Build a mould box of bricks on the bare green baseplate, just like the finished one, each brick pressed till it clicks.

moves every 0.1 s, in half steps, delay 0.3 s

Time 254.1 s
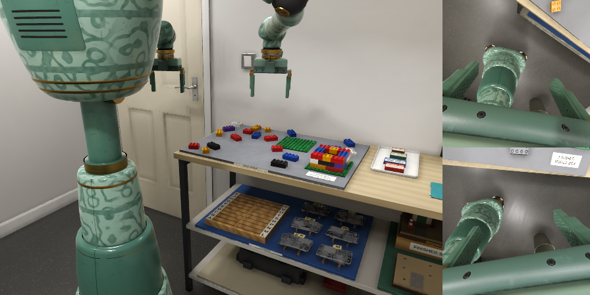C520 R541566546500600500597500478110e541489477 L445569586499600500598501478110e386515546

hold
L496502501500498500500
L488512509500494500500e486500509
L471530519499484498500e470502522
L448548537499472496500e449500534
L420562553498460494500e427498544
R497498499 L392570572498448494500e411492553
R497498499 L364572587499436492500e396484554
L335564602503426490500e385474552
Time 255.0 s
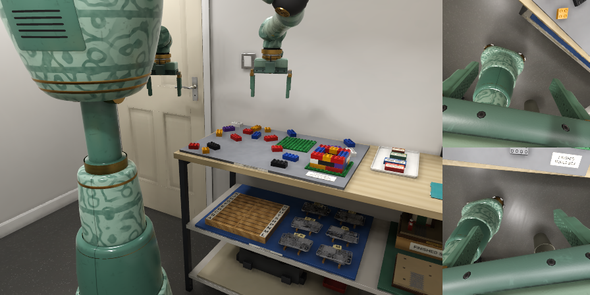C520 R541566546500600500597501478110e541489477 L440575590500600500599500489110e380515550

L313550612507420491500e379464547
L298530616512418491500e382460538
L294510611515420490500e388456527
L306494598520428490500e401456516
L333484579521440492500e420460509
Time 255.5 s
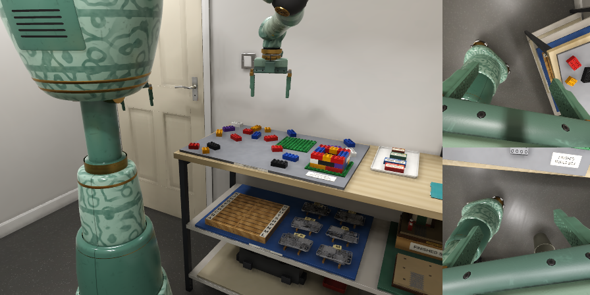C520 R541566546500600500597500478110e541489477 L403592613506600504588493546110e353509563

L373482556517456494500e443470502
L420486532509474497500e466482500
L467492514504490499500
hold
hold
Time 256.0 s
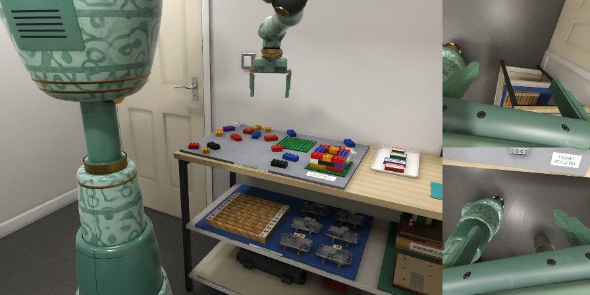C520 R541566546500600500597500478110e541489477 L357591637506597523547477585110e330499567

L501500497
hold
R500506500e503502501 L499508498e500514494
R500520500e506510504 L500520500e502536489
R499538498e506522504 L500536500e505556485
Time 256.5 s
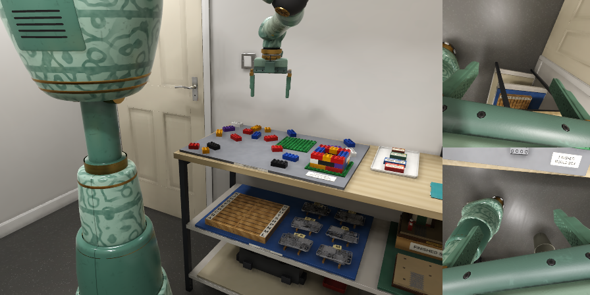C520 R541566546500600500597500478110e541489477 L352590639506597525543475587110e328498567

R499550498e504534505 L500550500e512564487
R500552500e502538506 L500554500e513564489
R500548500e503538503 L501548502e509560490
R502546499e503540503 L500546500e505558492
R499544498e503538501 L500544500e505558492
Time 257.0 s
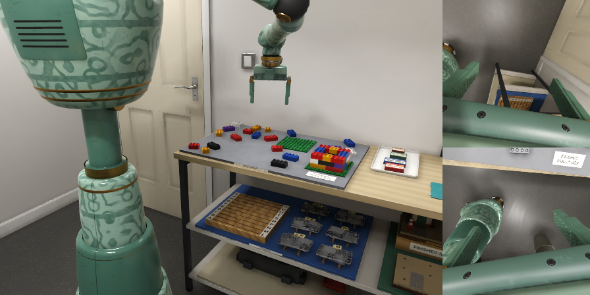C520 R541573546500600500597500478110e542493478 L352597639506597525543475587110e330508565

R499544498e503538501 L500544500e503556490
R500542500e503536503 L500542500502500499500e503558490
R500534500e505532502 L500536500e500556487
R500520500e506520500 L500520500e500548487
R499508498 L500506500e501528491
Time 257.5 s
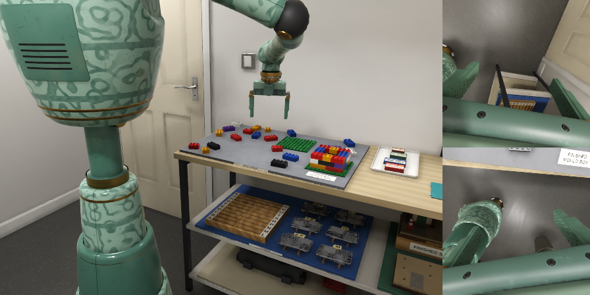C520 R541586546500600500597500478110e543504478 L352610639506597525543475587110e332524563

hold
hold
hold
hold
hold
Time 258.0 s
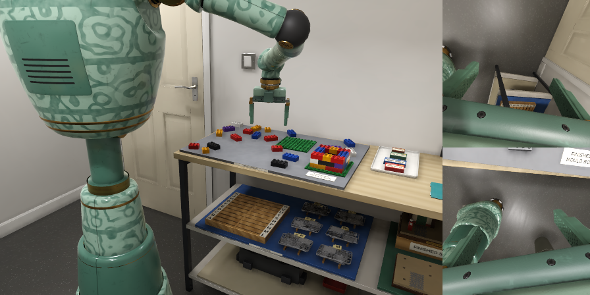C520 R541591546500600500597500478110e544508479 L353615639506597525543475587110e332534560

R500498500
hold
Re504502499 Le493510498
hold
Re506506498 Le486518497
Re506506498 L500496500e486518497
Re505510496 Le483522496
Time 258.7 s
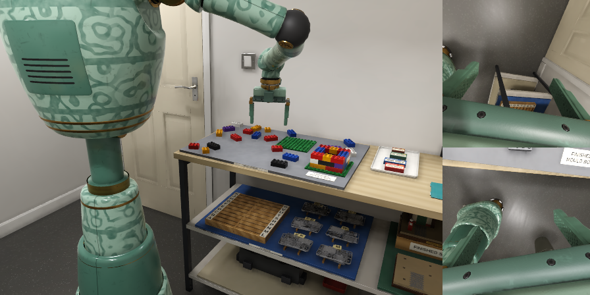C520 R541591546500600500597500478110e544508479 L353615639506597525543475587110e332534560

Re505508496 Le484520497
Re505510496 Le484524497
Re507510495 Le484526497
R500498500e507512495 Le482526498
Re507514495 Le483528500
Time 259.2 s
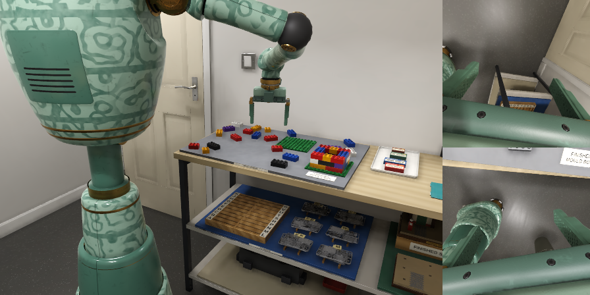C520 R541591546500600500598500478110e545510478 L352615639506597525543475587110e328539559

Re507514495 Le483530500
Re507514495 L499498498e481532501
Re507514495 Le481532501
Re507516495 Le482532503
Re505516496 Le484532504
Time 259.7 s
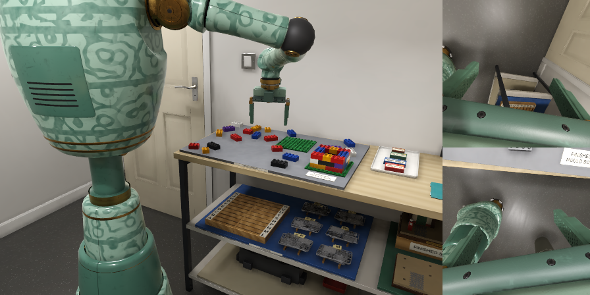C520 R541591546500600501598500478110e547514477 L352615639506597525543475587110e323546559

Re505516496 Le485532506
Re505516496 Le485532506
R499498498e505518496 Le485532506
Re503518497 Le486530507
Re503518497 Le488530507
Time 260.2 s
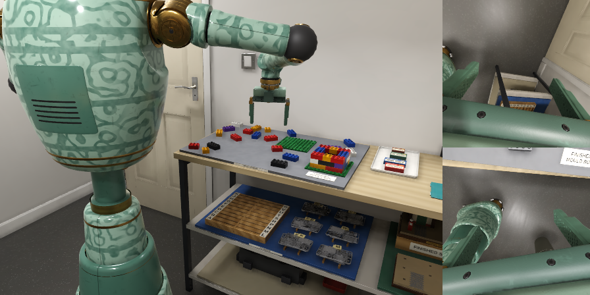C520 R541591546500600500598500478110e549518476 L352615639506597525542474587110e319555559

Re503518497 Le488530507
R500500500e501518497 Le488530509
Re501520497 L499500498e488530509
Re501520497 Le488528509
Re501518497 Le489526511
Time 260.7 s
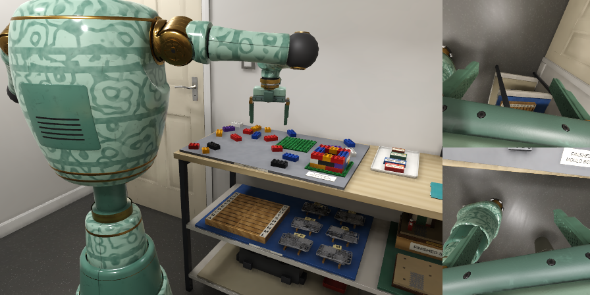C520 R541590546500600500598500478110e550522475 L352615639506596526542474587110e315563561

Re501518497 Le490526512
Re499520498 Le490528512
Re499520498 Le490528512
Re499520498 Le490526514
Re499520498 Le492526514
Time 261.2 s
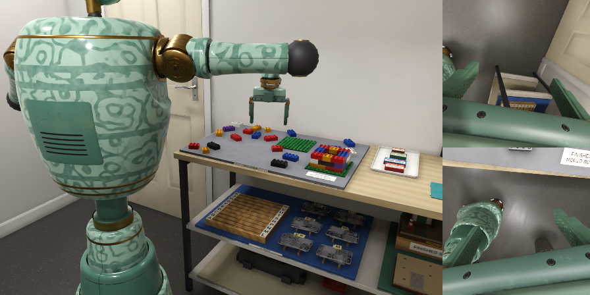C520 R541590546500600500598500478110e550527474 L352615639506596526542474587110e312570563

Re497520499 Le492524514
Re497518499 L499502498e492524514
R499502498500502500500e497518499 Le492524514
Re497518499 Le493522515
R500500500e496518500 Le493520515
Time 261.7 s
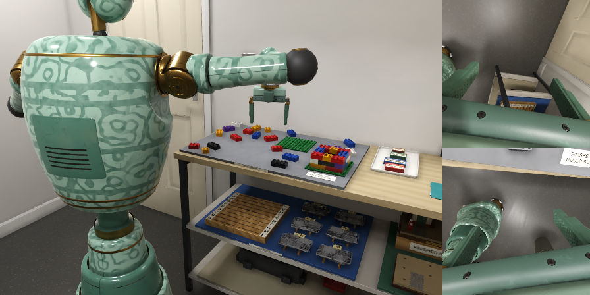C520 R541590546500600500598500478110e550532474 L352615639506596526542474587110e309577566

Re496514501 Le494518513
Re498510501 Le496514512
Re498510501 Le497510510
Re498508501 L499502498e497510510
L499502498499500503500e498510507
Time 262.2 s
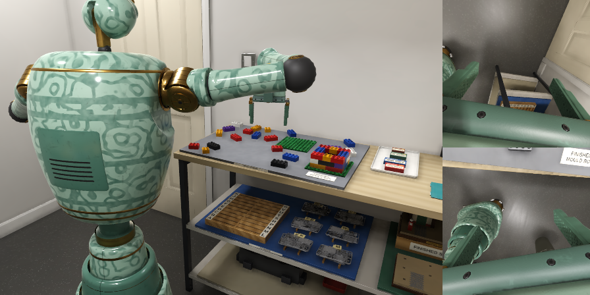C520 R541591546500600500597500477110e549536474 L352615639506596525542474587110e307583570

L500502500e498508507
Le500506504
R499502498
hold
hold
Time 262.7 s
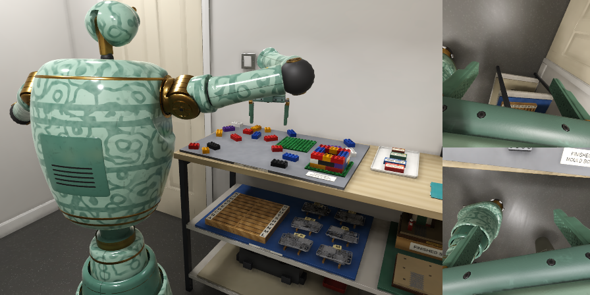C520 R541591546500600500597500477110e548538474 L352615639505597525542475587110e306585572

hold
B500500499
R500500500 B502500496
B505499490
B508498483
B510497477
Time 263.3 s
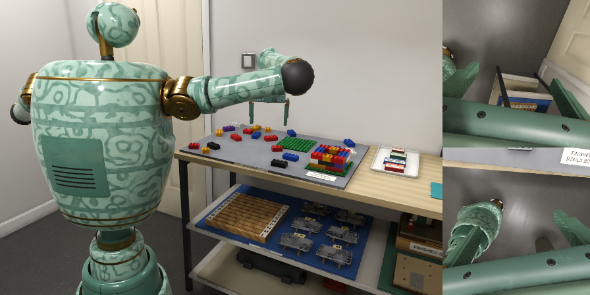C520 R541591546500600500597500477110e548538473 L353615639505597525543475587110e306586572

B513497471
B515496466
B518495460
B520494456
B523494450
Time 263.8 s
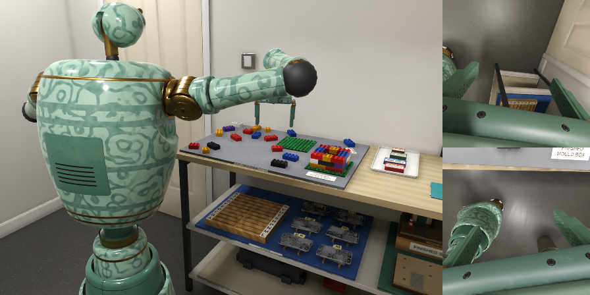C520 R547591541500600500596500471110e549538468 L365615646507597525548475584110e314586583

B524494446
B526493442
B527492439
B529492436
B530491433
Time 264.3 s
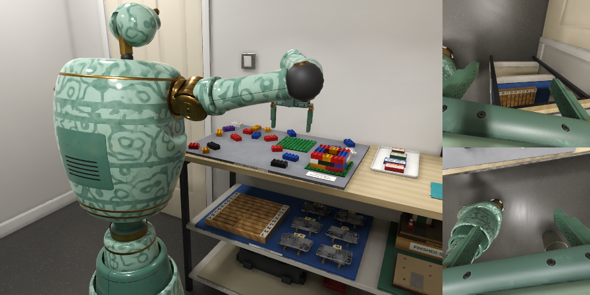C520 R559591527500600500589500455110e549538455 L398615662511597523562475575110e337586608

B531491432
B531491430
B531491429
B531490429
B531491430
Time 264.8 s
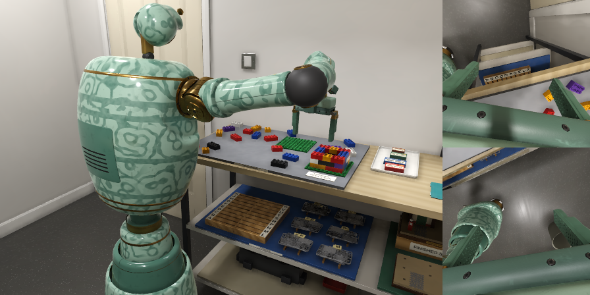C520 R573591505500600500576500436110e546538437 L447615673516597520577475558110e375586635

B531491430
B531491432
B530491434
B529492436
B527493439
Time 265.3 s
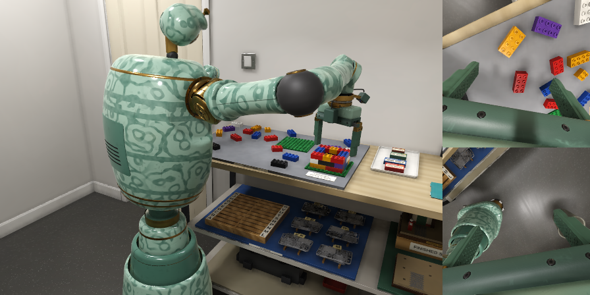C520 R581591477500600500557500418110e537538419 L502615672521597515590475536110e423586653

B525493443
B523493447
B522494452
B520495456
B518495461
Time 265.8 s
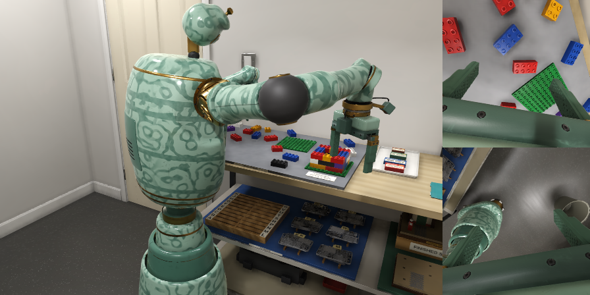C520 R582591452500600500537500407110e526538405 L550615660523597510596475515110e469586659

B515496467
B512497473
B509498478
B507498484
B504499491
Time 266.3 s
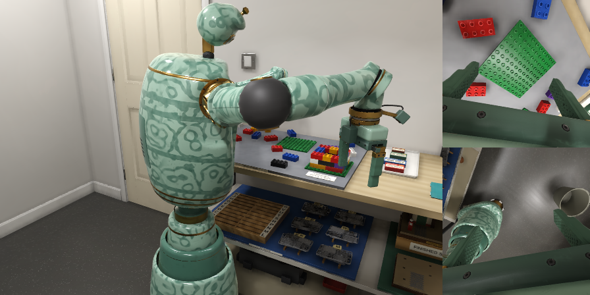C520 R579591435500600500523500403110e517538397 L580615645525597506597475500110e499586657

hold
hold
R514502514501504497500 L478500510500500500460
R533508526500506496500 L459502517501500502460
R539512530500508496500e548546501 L453504522499500503460
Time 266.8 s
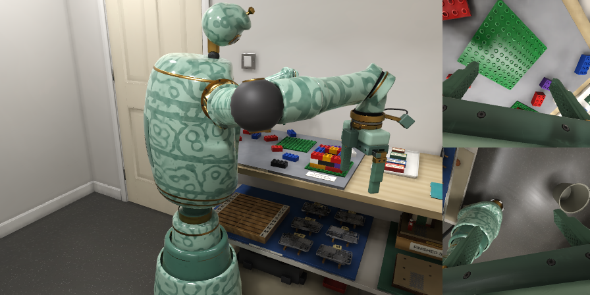C520 R578591429500600500518500402110e514538395 L589615639525597505597475495110e509586656

R536516529502510493500e535504508 L453504522499500503474
R536518529501512491500e526464514 L452504520499500503500
R539516530501510491500e529446519 L452504520499500503500
R542516531503510490500e532452522 L453504522500500504500
R545520534503512490500 L447506524500500504500
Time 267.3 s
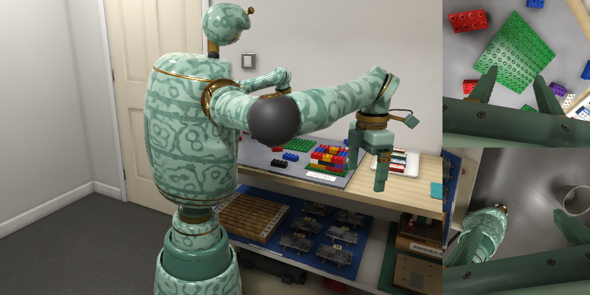C520 R585593435503600501512500401110e522544395 L580616643524597505597476495045e500583660

R560534546505518485500 L423510533498500505500
R577546559506524481500 L401512543496500508500
R579544562508524482500 L399512544498500507500
R576536559509520484500 L407510541498500507500e440310493
R568528551507518485500 L407510541498500507500e452346475
